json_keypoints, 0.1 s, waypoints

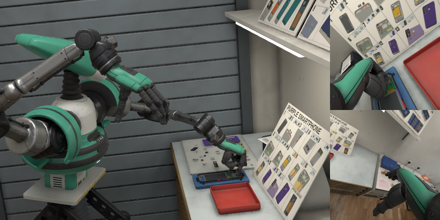R 415 -413 1301, 0 0 -100, 100 0 0, 96, tips 15 -12 123, 21 106 124, 4 106 125, -13 107 122, -28 104 102. L 541 242 884, 1 -1 -100, -95 -32 -1, 0, tips 21 -44 80, 17 -48 124, 6 -44 75, -10 -40 66, -22 -39 60. Base. Camera 797 -1554 1650, -26 93 -27, 96 25 -9
{"right": {"points": [414.9, -412.8, 1420.9, 356.6, -412.7, 1301.0, 472.6, -412.7, 1300.7], "thumb": [14.9, -12.0, 123.1], "index": [21.1, 105.6, 124.2], "middle": [3.9, 106.3, 125.3], "ring": [-12.5, 106.7, 121.6], "little": [-28.1, 104.4, 102.2]}, "left": {"points": [539.9, 242.5, 1003.6, 531.6, 238.5, 883.5, 550.5, 245.0, 883.7], "thumb": [21.5, -44.0, 80.2], "index": [17.3, -48.0, 124.3], "middle": [6.1, -43.7, 74.6], "ring": [-10.2, -40.3, 66.1], "little": [-22.3, -38.6, 60.1]}, "base": [0.0, 0.0, 0.000]}

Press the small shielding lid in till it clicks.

{"right": {"points": [413.8, -412.8, 1420.8, 355.7, -412.8, 1300.8, 471.7, -412.8, 1300.8]}, "left": {"points": [540.0, 242.5, 1003.4, 531.9, 238.4, 883.4, 550.9, 244.9, 883.6], "thumb": [21.4, -44.1, 80.3], "index": [17.3, -46.8, 124.3], "middle": [6.1, -43.6, 74.7], "ring": [-10.2, -40.3, 66.0], "little": [-22.3, -38.6, 60.0]}}
